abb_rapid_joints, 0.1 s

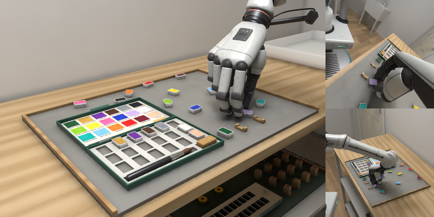R joints -6 17 100 -1 104 -164, 479 150 31, -1 1 -100, -61 79 2, 25, tips 22 44 176, 34 90 178, 9 90 178, -14 57 93, -30 56 84. Torso joints 324. Base. Camera -175 458 339, 90 -17 -41, -19 -98 -1
MoveAbsJ [-5.9,16.7,100.3,-1.1,104.3,-163.5], vmax, fine, tool0;
g_MoveTo 24.5;
Set_thumb [21.6,44.3,176.0];
Set_index [33.7,90.1,178.2];
Set_middle [9.0,90.2,177.7];
Set_ring [-14.0,57.1,93.2];
Set_little [-30.4,55.5,84.3];
Set_torso [323.7];
Set_base [0.0,0.0,0.0];

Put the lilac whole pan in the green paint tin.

MoveAbsJ [-5.8,16.6,100.6,-0.9,103.9,-163.6], vmax, fine, tool0;
g_MoveTo 17.5;
Set_thumb [21.3,46.6,176.3];
Set_index [33.7,84.7,178.2];
Set_middle [9.0,85.6,177.8];
Set_ring [-14.1,57.1,94.6];
Set_little [-29.2,55.5,84.8];
